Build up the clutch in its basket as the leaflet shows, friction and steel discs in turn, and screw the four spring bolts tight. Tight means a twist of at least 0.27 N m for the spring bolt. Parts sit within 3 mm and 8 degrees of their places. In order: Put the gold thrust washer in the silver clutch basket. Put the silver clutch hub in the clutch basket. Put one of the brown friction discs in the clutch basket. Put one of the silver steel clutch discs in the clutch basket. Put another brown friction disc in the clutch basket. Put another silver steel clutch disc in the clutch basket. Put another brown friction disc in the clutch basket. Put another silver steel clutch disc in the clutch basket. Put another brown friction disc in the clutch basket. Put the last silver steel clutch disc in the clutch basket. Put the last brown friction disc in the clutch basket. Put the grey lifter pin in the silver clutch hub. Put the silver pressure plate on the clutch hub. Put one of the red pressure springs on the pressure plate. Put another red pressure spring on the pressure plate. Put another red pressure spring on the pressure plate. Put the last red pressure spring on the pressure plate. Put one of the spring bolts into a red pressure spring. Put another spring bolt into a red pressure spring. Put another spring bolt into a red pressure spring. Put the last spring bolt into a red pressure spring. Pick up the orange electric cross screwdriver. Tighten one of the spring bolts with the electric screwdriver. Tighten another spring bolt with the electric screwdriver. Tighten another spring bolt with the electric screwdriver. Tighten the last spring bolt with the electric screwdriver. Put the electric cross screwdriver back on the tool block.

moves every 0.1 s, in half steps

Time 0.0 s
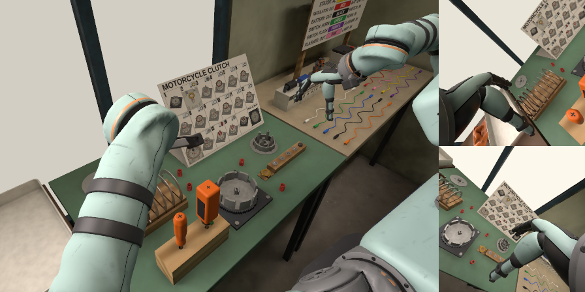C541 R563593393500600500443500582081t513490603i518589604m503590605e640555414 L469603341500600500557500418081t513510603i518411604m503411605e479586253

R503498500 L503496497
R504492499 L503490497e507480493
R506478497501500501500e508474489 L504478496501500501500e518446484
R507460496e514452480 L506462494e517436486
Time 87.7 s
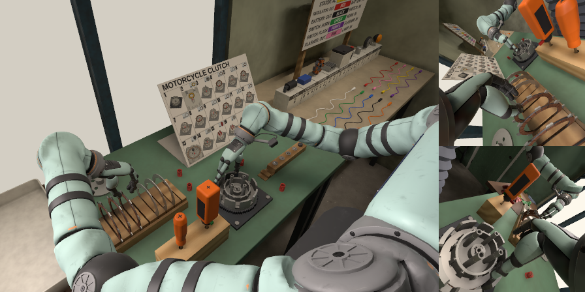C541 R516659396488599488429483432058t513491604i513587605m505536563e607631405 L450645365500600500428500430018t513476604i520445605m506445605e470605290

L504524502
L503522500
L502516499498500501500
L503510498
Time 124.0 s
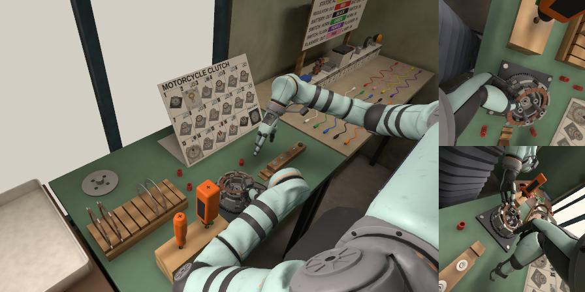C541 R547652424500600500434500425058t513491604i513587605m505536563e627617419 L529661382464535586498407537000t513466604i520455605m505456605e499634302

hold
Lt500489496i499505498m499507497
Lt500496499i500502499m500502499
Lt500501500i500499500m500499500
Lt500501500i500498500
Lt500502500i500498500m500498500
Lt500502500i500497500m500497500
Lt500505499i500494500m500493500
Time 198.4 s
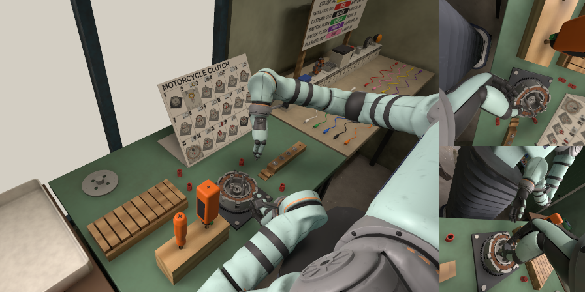C541 R536643402500600501487501401006t512526604i513551605m505538553e609610422 L534653368467523591497403524018t513476604i520446605m506445605e499639289

R436530438498484501500
R441548447497484500500
R461556464500488500500
R481554481501492502500
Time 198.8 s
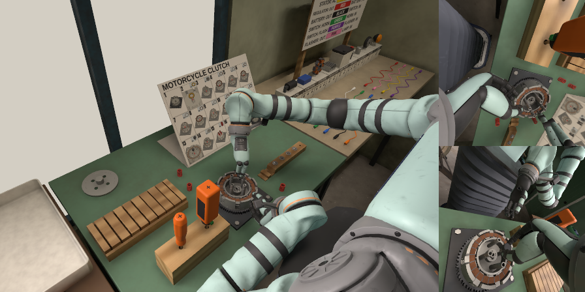C541 R525654392501600500497500400006t512526604i513551605m505538553e595612416 L533653368467524591497403524018t513476604i520446605m506445605e499639289

R495544494
R500530497
R502516499
R502506499
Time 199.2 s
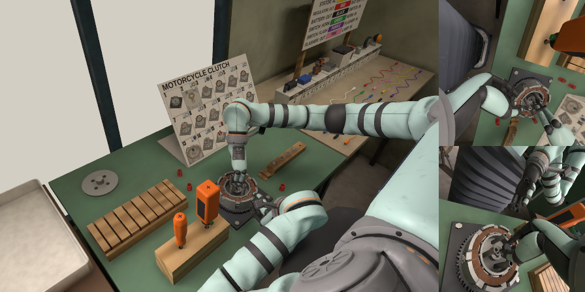C541 R525661392500600500498500400006t512526604i513551605m505538553e594615414 L534653368467523591497403524018t513476604i520446605m506445605e499639289

hold
hold
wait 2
R502498499t503512497
R503498500
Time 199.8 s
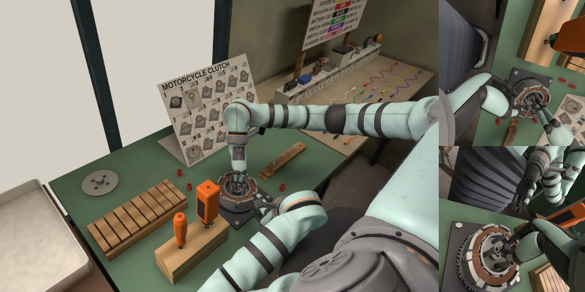C541 R525661392500600500498500400006t512527604i513551605m505538553e594615414 L534653368467523591497403524018t513476604i520446605m506445605e499639289

hold
hold
hold
R502502499500500503500
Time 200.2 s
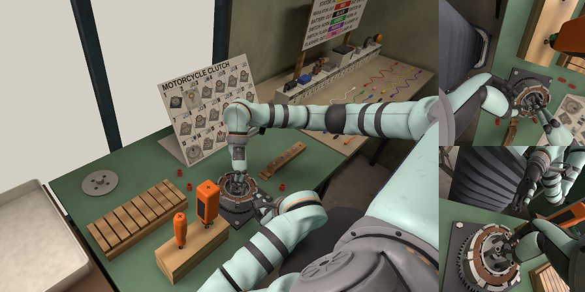C541 R525661392500600500498500400005t514527605i513552605m505538553e594615414 L534653368467523591497403524018t513476604i520446605m506445605e499639289

R503506498501500504500
R503510498500500503500t500511496e502512493
R502510499e498512491
R500510497
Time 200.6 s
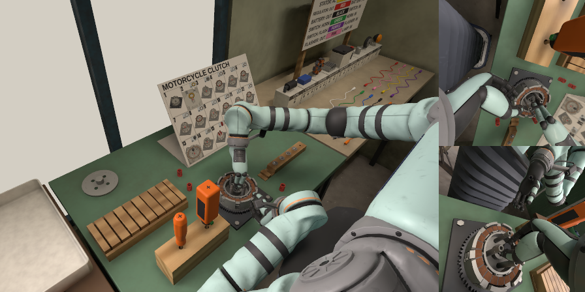C541 R525663392498600500498500400006t513527604i513552605m505538553e595618413 L534653368467523591497403524018t513476604i520446605m506445605e499639289

R500512497
R502512499
R502508499
hold
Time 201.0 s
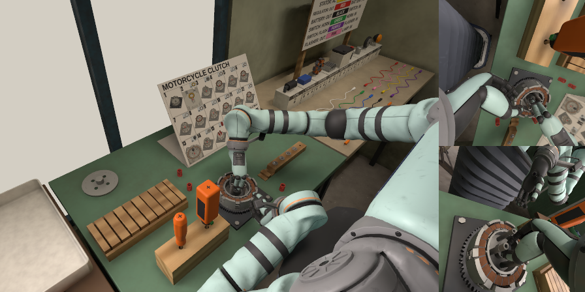C541 R525666392498600500498500400006t513526604i513551605m505538553e595619412 L534653368467523591497403524018t513476604i520446605m506445605e499639289

R500500497
hold
hold
Rt501509498i501492498
Rt500503499i500497499
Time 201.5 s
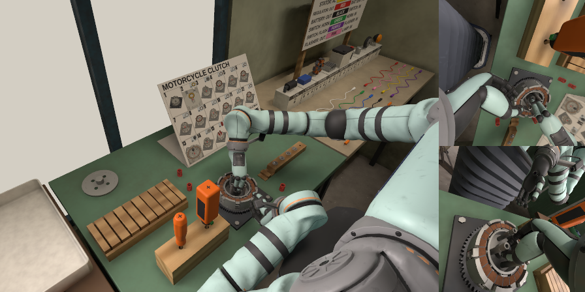C541 R525667392498600500498500400006t513526604i513552605m505538553e595619412 L534653368467523591497403524018t513476604i520446605m506445605e499639289

Rt500499500i500501500
Rt500499500i500501500
Rt500498500i500502500
Rt500498500i500502500
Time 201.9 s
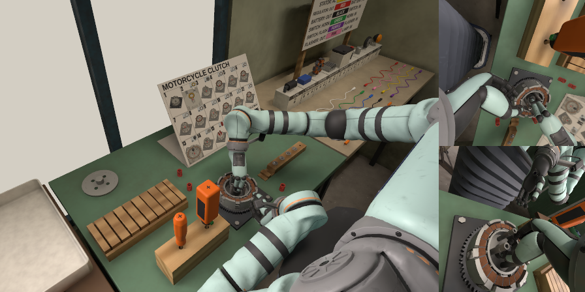C541 R525667392498600500498500400009t512524604i513553605m505538553e595619412 L534653368467523591497403524018t513476604i520446605m506445605e499639289

Rt500496500i500504500
hold
hold
hold
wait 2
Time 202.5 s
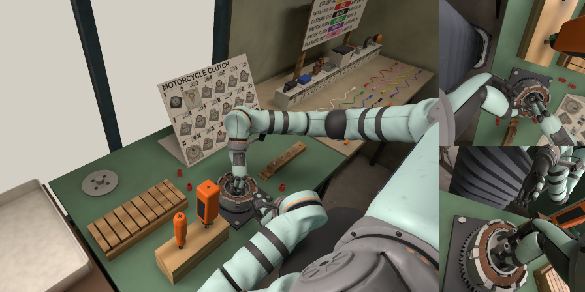C541 R525667392498600500498500400014t512520604i513557605m505538553e595619412 L534653368467523591497403524018t513476604i520446605m506445605e499639289

R502476499
R502454499
R502446499m500500501
R500450497i500501500m500499505
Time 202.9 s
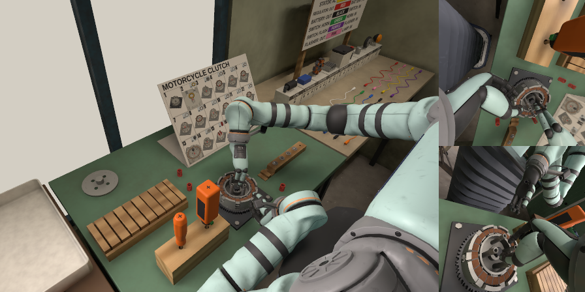C541 R525658392498600500498500400015t512520604i513557605m505538553e595616414 L534653368467523591497403524018t513476604i520446605m506445605e499639289

R502468499m500500505
Ri500501500m500500505
Ri500501500m500500502
R500498497m500500502
Rm500500502
hold
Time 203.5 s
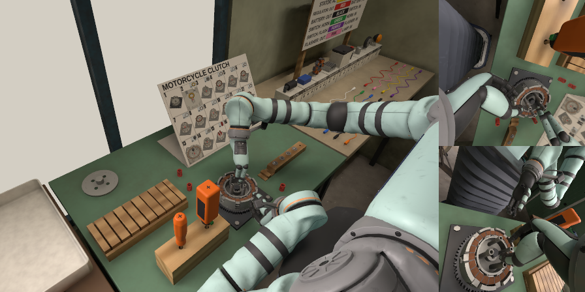C541 R525655392498600500498500400015t512520604i513559605m505537560e595614415 L534653368467523591497403524018t513476604i520446605m506445605e499639289

Rm500500502
R499496498500498500500m500500502 B500501498
R498496497 B500502495
R496498495501496502500 B500503492
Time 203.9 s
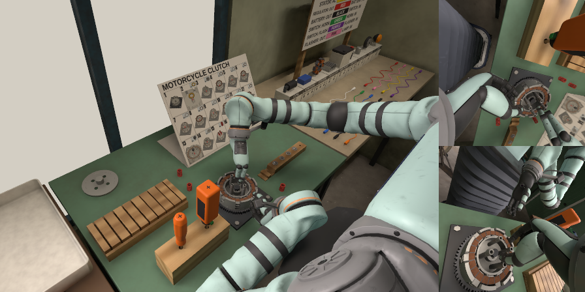C541 R525655392498600500498500400015t512520604i513559605m505537561e595614414 L534653368468524592498403524018t513476604i520446605m506445605e499639289

R495498494501496502500m500500501 B500505490
R492496493500494500500 B500506488
R491496492500494500500 B501506485
R491498492500494500500 B501507483
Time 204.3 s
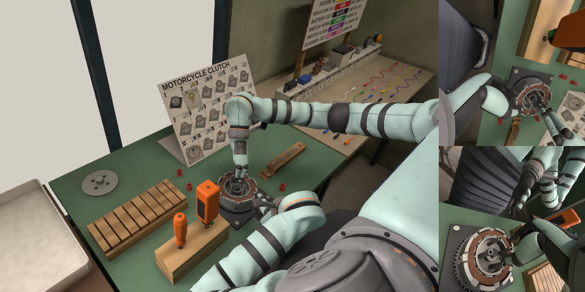C541 R525655392498600500499500400015t512520604i513559605m505537562e595613412 L534653369471523593499403524018t513476604i520446605m506445605e497639291

R491498492500492500500 B500508482
R491496492500492500500 B500508481
R489496491500492500500 B501509479
R488498489500492500500 B501509478
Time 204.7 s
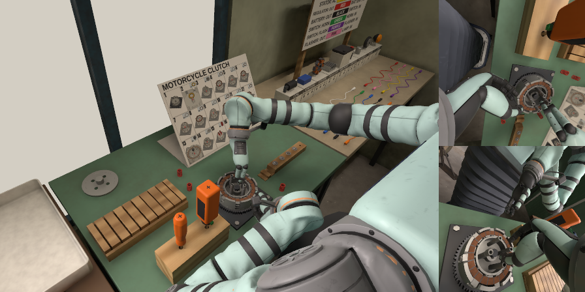C541 R525655392498600500499500400015t512520604i513559605m505537562e594611408 L535653369477523595500403524018t513476604i520446605m506445605e493639294

R486498491501490501500 B501509478
R489496491501490501500 B500510477
R490496490500490500500 B500510477
R489496489501492499500 B501510478
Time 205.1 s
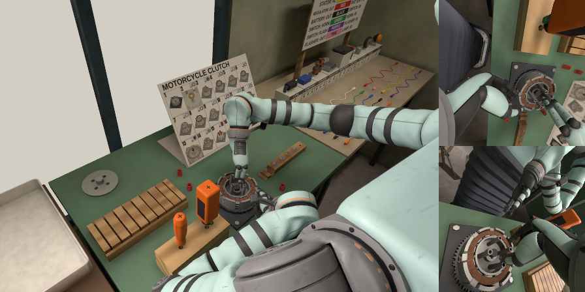C541 R524655392498600500499500400015t512520604i513559605m505537562e594610404 L537653370484523596502403524018t513476604i520446605m506445605e489639298

R488498492501492499500 B501509478
R488498492500492500500 B500509479
R491496492500492500500 B500509480
R492496491502492501500 B501508482
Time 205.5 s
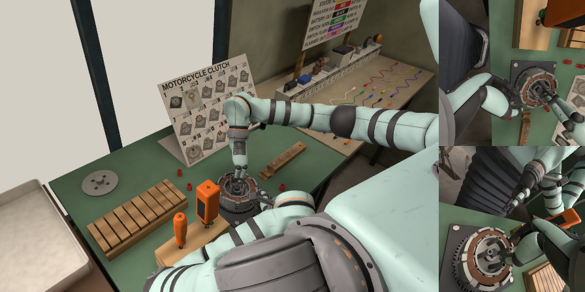C541 R524655392498600500499500400015t512520604i513559605m505537562e593608400 L538653371490523597503403524018t513476604i520446605m506445605e485639302

R491496492502494501500 B501507484
R492498494500494500500 B500506485
R495498493500494500500 B500505487
R496496495 B500505490
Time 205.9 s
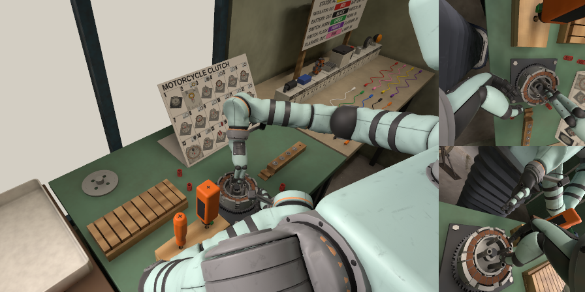C541 R524656392498600500499500400015t512520604i513559605m505537562e592607397 L538653371494523597504403524018t513476604i520446605m506445605e483639305

R498496496500498500500 B500504492
R498496496500498500500 B500502494
hold
R503498500
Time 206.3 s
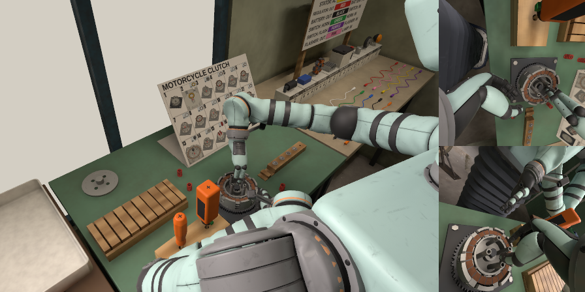C541 R524655392498600500499500400015t512520604i513559605m505537562e591606396 L539653371496523597505403524018t513476604i520446605m506445605e482639306

hold
hold
hold
R514492515500512500500 L492480514500508500500t500504500i500495500m500496500
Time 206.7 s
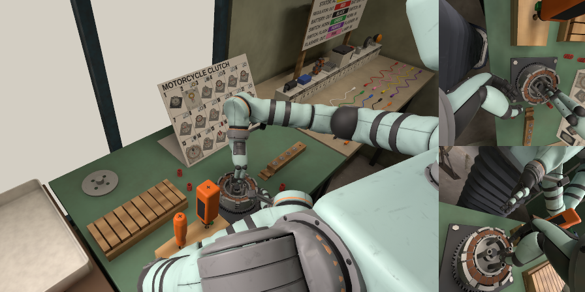C541 R524655392498600500498500400015t512520604i513559605m505537562e592606396 L539652372497524597505403524018t513476604i520446605m506445605e482639306

R529486536500524500500 L481460533499518502500t500509500i500490500m500490500
R540484554498534499500 L471444550500526503500t500510500i500489500m500490500
R549486568498542499500 L463432562500530503500
R554490572500546500500 L450436565500522497500
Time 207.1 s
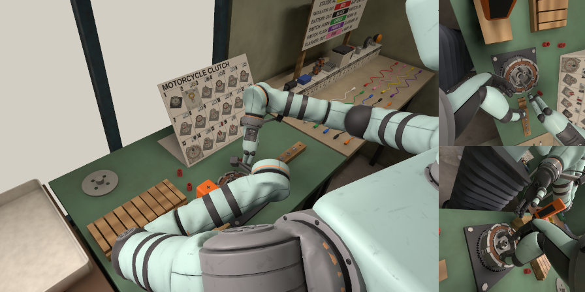C541 R534653406499600500469500405015t512520604i513559605m505537562e603607400 L531640384515524596510403523038t513486604i520435605m506435605e471627314

R554494572500548497500 L436448560501510488500e440442501
R553496570500546497500 L424468546504490478500e456472473
R551498566501544498500 L416488538504472471500e469494460
R538498547500532500500 L417500529502462467500e482506460
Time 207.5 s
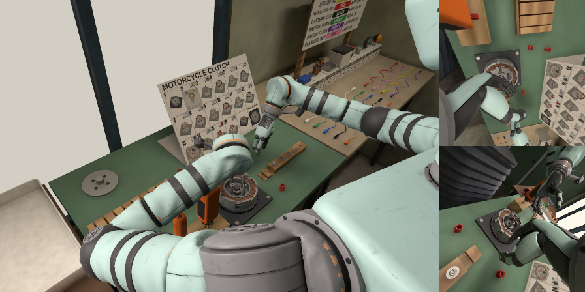C541 R545653421500600500439500421015t512520604i513559605m505537562e616609401 L514635395508520598490403521039t513487604i520434605m506435605e461620311

R521498525500518500500 L421506527502458467500
R511498513501508498500 L424506526502458467500
R505498504500504500500 L425506525502458467500
L428504524504458468500
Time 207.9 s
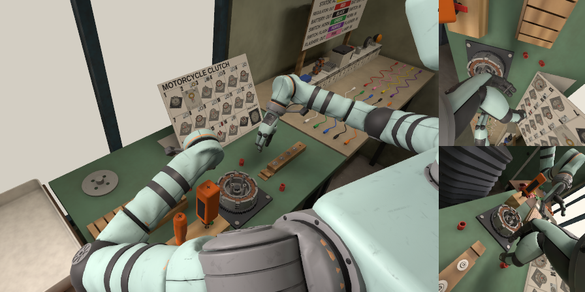C541 R547653424500600500434500425015t512520604i513559605m505537562e618609401 L496637401481521596459410512040t513487604i520434605m506435605e459621304

L431504524504458468500
R501496498 L432504525502458467500e510514497
L432504525501460468500e513512502
L430502525501460468500
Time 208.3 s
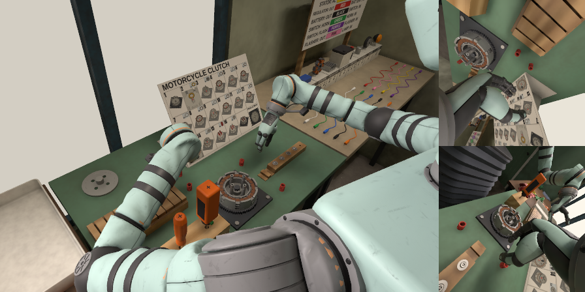C541 R547653424500600500434500425015t512520604i513559605m505537562e618609401 L479639407458528586436423494040t513487604i520434605m506435605e460624303

L428502527502458467500
L428504527502458467500
L427502529504458468500
L427500529504458468500
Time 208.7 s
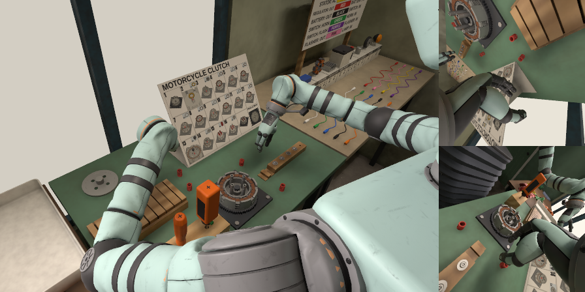C541 R547653424500600500434500425015t512520604i513559605m505537562e618609401 L462640413441540571424442470040t513487604i520434605m506435605e462624306

L424502529501458468500
L424504526501458468500
L428506521504458468500
L435508515504458468500
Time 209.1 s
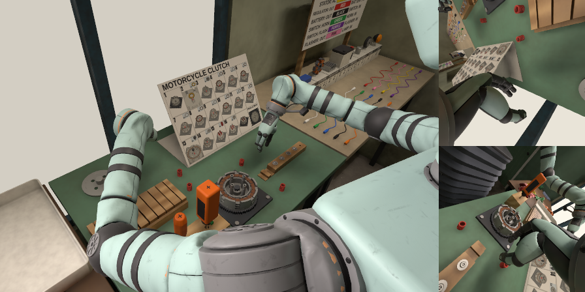C541 R547653424500600500434500425015t512520604i513559605m505537562e618609401 L444643418434555551426462445040t513487604i520434605m506435605e463621313

L444510509505458469500
L454512501504458471500
L462514495504458471500
L471516489506456472500e516510512
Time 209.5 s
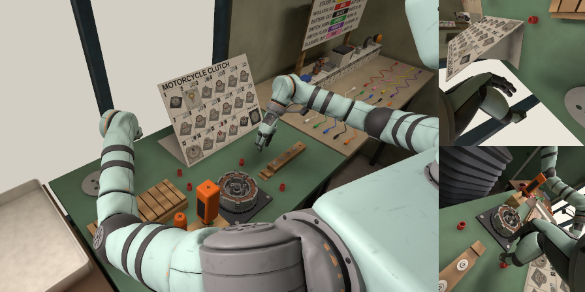C541 R547653424500600500434500425015t512520604i513559605m505537562e619609401 L434648417436570531441481421040t513487604i520434605m506435605e465620317

L476518485506456472500
L479518485507456470500
L477516484507456470500
L479518485506456472500
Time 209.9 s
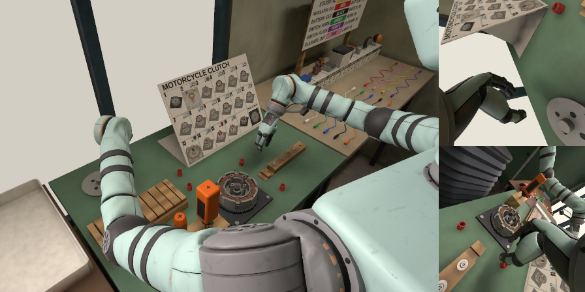C541 R547653424500600500434500425015t512520604i513559605m505537562e619609401 L429653413446583514469496405040t513487604i520434605m506435605e468622318

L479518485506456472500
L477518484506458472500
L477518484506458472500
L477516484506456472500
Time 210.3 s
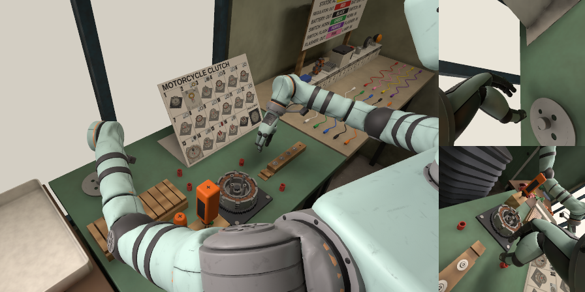C541 R547653424500600500434500425015t512520604i513559605m505537562e619609401 L424658410464593503502504400040t513487604i520434605m506435605e469622319

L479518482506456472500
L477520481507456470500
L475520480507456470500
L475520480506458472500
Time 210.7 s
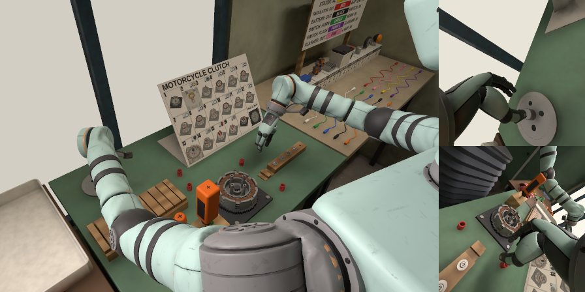C541 R547653424500600500434500425015t512520604i513559605m505537562e619609401 L419664406486599499536504407040t513487604i520434605m506435605e470621321

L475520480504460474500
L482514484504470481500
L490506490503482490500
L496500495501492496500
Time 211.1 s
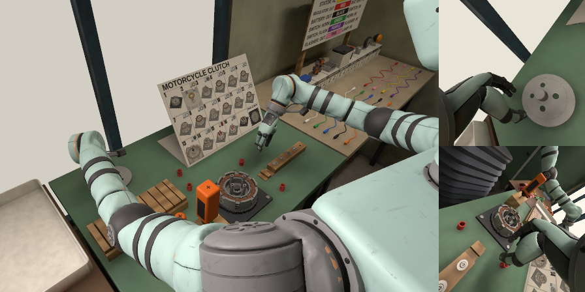C541 R547653424500600500434500425015t512520604i513559605m505537562e619609401 L416667403500600500554500416040t513487604i520434605m506435605e469619323

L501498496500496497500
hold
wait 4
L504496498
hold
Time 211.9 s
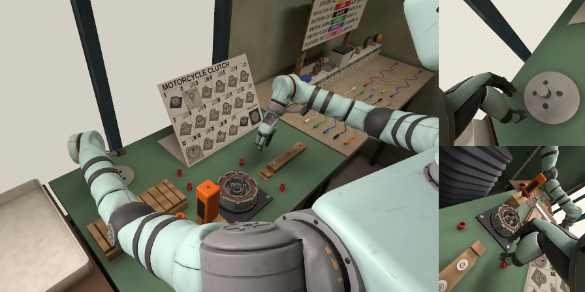C541 R547653424500600500434500425015t512520604i513559605m505537562e619609401 L416667403501600500555499417040t513487604i520434605m506435605e469619323

hold
hold
L503492500502500501500
L503478507503502502500
L504454522506504505500e491480509
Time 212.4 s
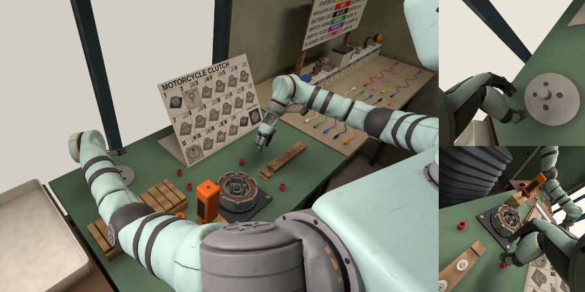C541 R547653424500600500434500425015t512520604i513559605m505537562e619609401 L416666404500600501555501416040t513487604i520434605m506435605e469619323

L505428541511504508500e482468511
L513406554515506511500e478458514
L523390561516510512500e472450514
L533384561516512509500e469440512
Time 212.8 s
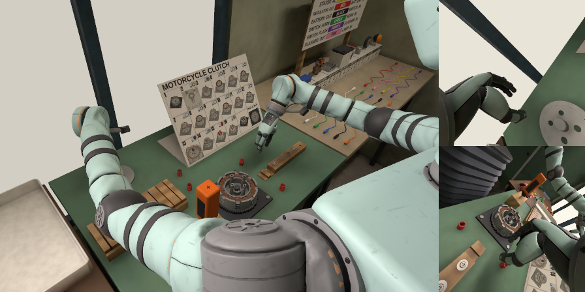C541 R547653424500600500434500425015t512520604i513559605m505537562e619609401 L417650415493599509551511415040t513487604i520434605m506435605e464611325

L543392553514512508500e467436511
L549406541511512505500e468430506
L550428524504510501500e469428502
L542452506498506499500e470428498
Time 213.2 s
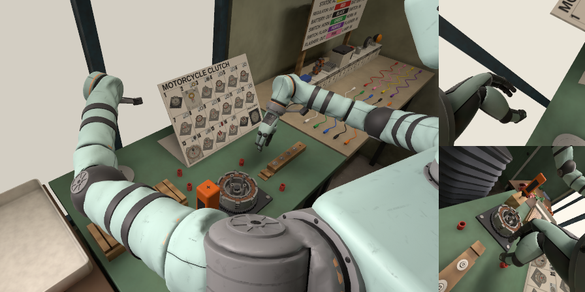C541 R547653424500600500434500425015t512520604i513559605m505537562e619609401 L428627427489598518542521412040t513487604i520434605m506435605e457596325

L531476488494502495500e471430492
L516494472489498492500e475432490
L501508458485492489500e481438486
L490518449484486488500e484448481
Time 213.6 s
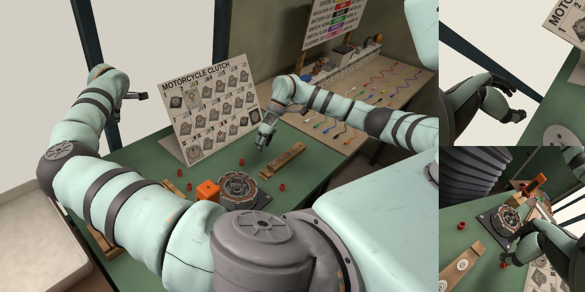C541 R547653424500600500434500425015t512520604i513559605m505537562e619609401 L431626421493599511545513411040t513487604i520434605m506435605e450581321

L484520447485484489500e487456483
L480518449487486491500e489468487
L483512458491488491500e493476490
L490506473494492495500e498486496
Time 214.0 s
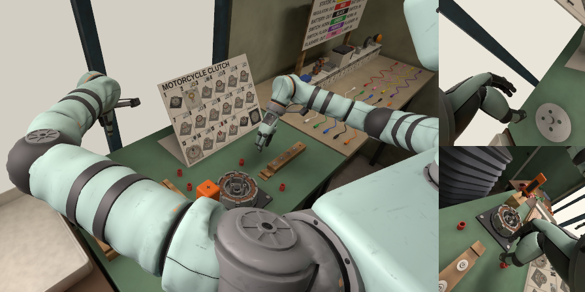C541 R547653424500600500434500425015t512520604i513559605m505537562e619609401 L428631411499600502555502416040t513487604i520434605m506435605e447573317

L495500486497496498500e502494501
L499498494498498499500
hold
hold
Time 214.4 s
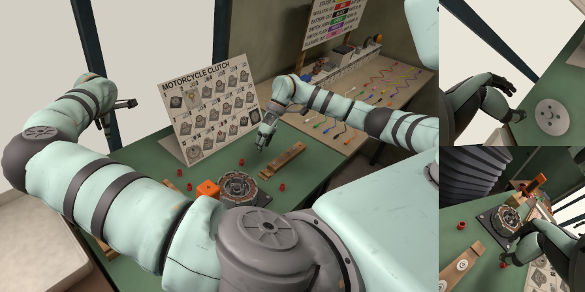C541 R547653424500600500434500425015t512520604i513559605m505537562e619609401 L427631409500600500556500417040t513487604i520434605m506435605e447572317

L504500498
L504516498
L502536497
L503556500
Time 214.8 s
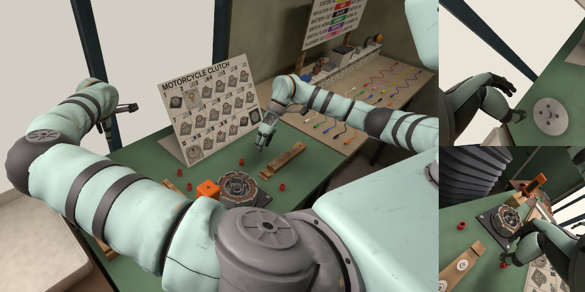C541 R547653424500600500434500425015t512520604i513559605m505537562e619609401 L427636409500600500556500417040t513487604i520434605m506435605e447574317

L503574500
L501580498
L502578497
L502578497
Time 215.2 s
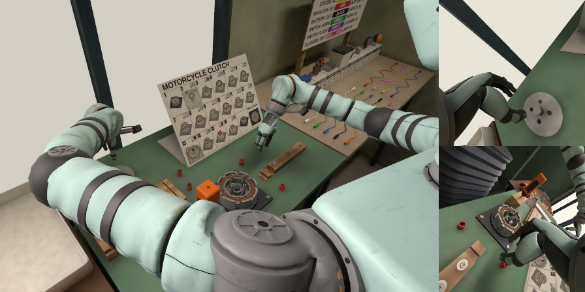C541 R547653424500600500434500425015t512520604i513559605m505537562e619609401 L427654409501600499556499417040t513487604i520434605m506435605e450585320

L502574497
L504554498
L504530498
L502512497
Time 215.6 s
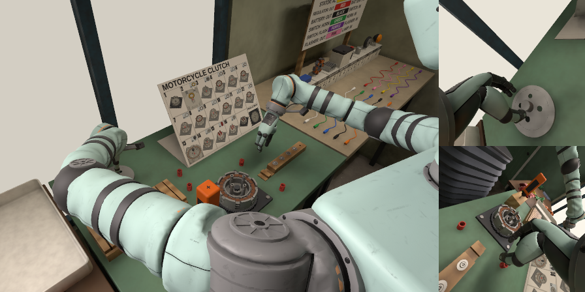C541 R547653424500600500434500425015t512520604i513559605m505537562e619609401 L427667409501600500556499417040t513487604i520434605m506435605e453593323

L502502497
hold
hold
L500510497
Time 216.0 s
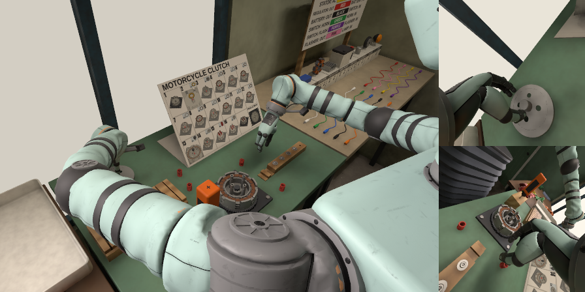C541 R547653424500600500434500425015t512520604i513559605m505537562e619609401 L427668409500600500556500417040t513487604i520434605m506435605e454593323

L501524496502502501500
L502528497
L501528496
L502520497
